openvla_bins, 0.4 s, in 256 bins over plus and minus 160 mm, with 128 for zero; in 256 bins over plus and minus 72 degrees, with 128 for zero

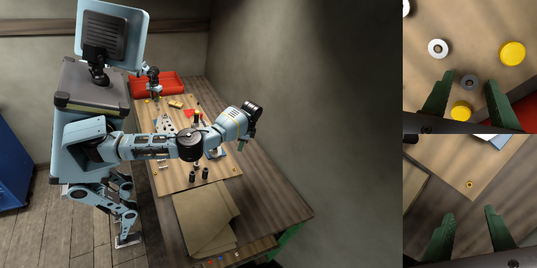R 191 57 1010, -8 74 67, 31 -62 72, 38. L -342 -258 1545, -8 74 67, -86 -40 33, 42. Base. Camera 903, 9 -74 -67

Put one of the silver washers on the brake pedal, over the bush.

128 128 128 128 128 128 88 128 128 129 127 128 128 4 128 128 128
